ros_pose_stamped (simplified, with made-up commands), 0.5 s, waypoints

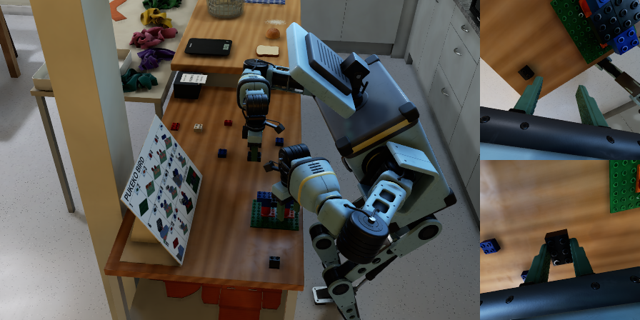R 419 -98 114, 0 -1 -100, 21 98 -1, 30. L 364 222 139, 0 0 -100, -87 -49 0, 52. Base. Camera 656 1233 1164, -11 -77 -62, -99 13 1
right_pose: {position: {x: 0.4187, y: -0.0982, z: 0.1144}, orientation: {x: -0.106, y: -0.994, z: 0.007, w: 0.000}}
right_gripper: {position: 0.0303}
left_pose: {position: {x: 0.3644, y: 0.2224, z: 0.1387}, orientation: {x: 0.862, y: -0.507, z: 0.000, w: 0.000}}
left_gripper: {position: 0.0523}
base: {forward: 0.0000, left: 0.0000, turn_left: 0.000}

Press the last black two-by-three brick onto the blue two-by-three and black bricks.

right_pose: {position: {x: 0.4079, y: 0.0299, z: 0.1324}, orientation: {x: -0.110, y: -0.994, z: 0.002, w: 0.001}}
right_gripper: {position: 0.0000}
left_pose: {position: {x: 0.3874, y: 0.2974, z: 0.0982}, orientation: {x: 0.712, y: -0.702, z: -0.001, w: 0.000}}
base: {forward: 0.0001, left: -0.0002, turn_left: 0.000}
